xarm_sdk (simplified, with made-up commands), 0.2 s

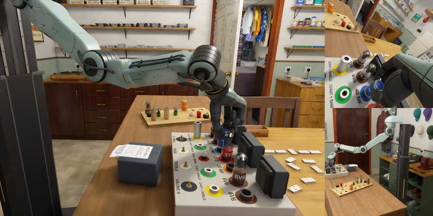R 794 55 120, 6 4 -100, 43 90 6, 21, tips 20 36 148, 31 77 149, 7 75 148, -13 51 67. Base. Camera 863 -609 388, -38 88 -29, 92 40 1
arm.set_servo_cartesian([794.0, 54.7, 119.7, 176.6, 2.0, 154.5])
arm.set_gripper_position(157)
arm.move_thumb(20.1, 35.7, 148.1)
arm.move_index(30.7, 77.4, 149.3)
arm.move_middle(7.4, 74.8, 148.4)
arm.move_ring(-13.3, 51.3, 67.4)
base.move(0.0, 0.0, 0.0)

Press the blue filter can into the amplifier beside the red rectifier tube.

arm.set_servo_cartesian([795.6, 56.4, 117.6, 176.6, 1.8, 154.5])
arm.set_gripper_position(59)
arm.move_thumb(20.1, 36.7, 148.1)
arm.move_index(30.7, 77.4, 150.3)
arm.move_middle(7.4, 73.7, 148.4)
arm.move_ring(-13.4, 51.3, 67.3)
